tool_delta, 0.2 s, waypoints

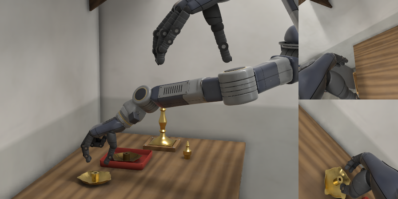R -155 454 1309, -18 98 1, -98 -18 1, 38, tips 15 20 124, 23 74 126, 6 73 126, -10 40 66, -22 39 59. L 77 83 783, 0 100 0, 100 0 8, 96, tips 15 12 123, 21 -106 124, 4 -106 125, -13 -107 122, -28 -104 102. Base. Camera 528, 0 20 98, 100 -1 0

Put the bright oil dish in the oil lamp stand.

R501501508506501500499t500500501i500500500m500500500r500500499l500500500 L500500500500500500500 B500500500
